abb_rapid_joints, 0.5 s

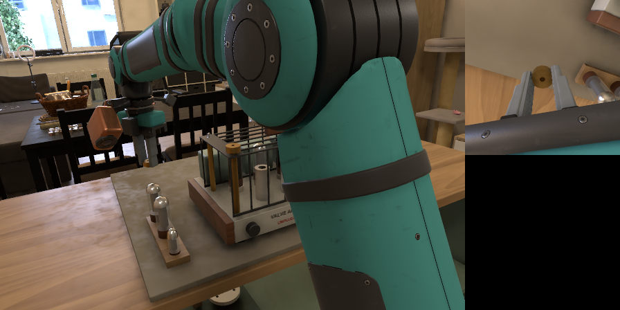R joints 16 18 80 0 81 -117, 812 -215 123, -1 0 -100, -98 -19 1, 24. Camera 146 177 399, 65 -67 -35, -73 -68 -6
MoveAbsJ [15.9,18.3,80.5,-0.2,81.3,-117.1], vmax, fine, tool0;
g_MoveTo 24.1;

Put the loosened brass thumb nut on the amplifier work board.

MoveAbsJ [13.5,24.9,79.5,0.1,75.4,-92.7], vmax, fine, tool0;
g_MoveTo 11.9;
